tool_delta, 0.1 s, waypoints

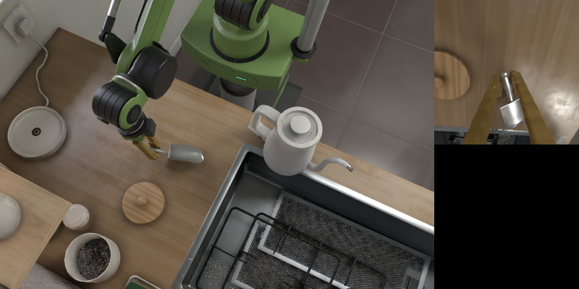R -174 942 342, 12 99 -1, 13 0 99, 11. Camera 1004, -1 94 35, 100 1 0

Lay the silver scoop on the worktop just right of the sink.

R514521529492498501489
